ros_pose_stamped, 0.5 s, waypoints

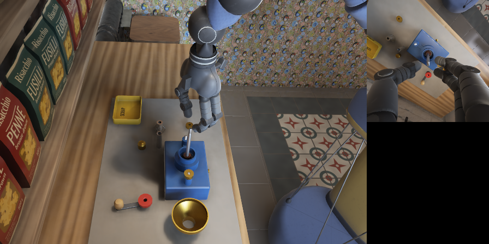R 783 -160 274, 0 -1 -100, -31 95 -1, 29, tips 0 -26 177, 15 25 178, -15 25 178. Camera 1049 345 843, -29 -63 -72, -93 36 7
pose: {position: {x: 0.7828, y: -0.1602, z: 0.2738}, orientation: {x: 0.157, y: -0.988, z: 0.003, w: 0.002}}
gripper: {position: 0.0285}
thumb: {thumb_x: 0.0000, thumb_y: -0.0263, thumb_z: 0.1768}
index: {index_x: 0.0152, index_y: 0.0247, index_z: 0.1782}
middle: {middle_x: -0.0152, middle_y: 0.0248, middle_z: 0.1781}

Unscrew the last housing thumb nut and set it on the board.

pose: {position: {x: 0.8130, y: -0.0910, z: 0.1980}, orientation: {x: 0.042, y: -0.999, z: -0.002, w: -0.001}}
gripper: {position: 0.0284}
thumb: {thumb_x: 0.0000, thumb_y: -0.0266, thumb_z: 0.1769}
index: {index_x: 0.0152, index_y: 0.0242, index_z: 0.1781}
middle: {middle_x: -0.0152, middle_y: 0.0252, middle_z: 0.1782}
